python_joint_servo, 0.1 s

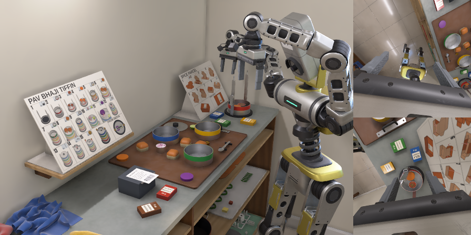R joints 64 122 -61 49 105 -105 -96, 39 -736 286, 14 8 -99, 49 -87 0, 66. L joints 158 13 -130 67 -26 106 -141, 389 110 508, 0 0 -100, 0 -100 0, 110. Torso joints 477. Base. Camera 1089 1290 928, -31 -87 -38, -94 34 0
right.servo_j([1.117, 2.126, -1.061, 0.855, 1.839, -1.826, -1.671])
right.gripper.move(0.066)
left.servo_j([2.761, 0.220, -2.274, 1.163, -0.446, 1.854, -2.469])
left.gripper.move(0.110)
torso.move(0.477)
base.move(0.000, 0.000, 0.000)

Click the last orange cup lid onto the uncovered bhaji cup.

left.servo_j([2.762, 0.220, -2.274, 1.164, -0.446, 1.854, -2.468])
base.move(0.000, 0.000, 0.091)
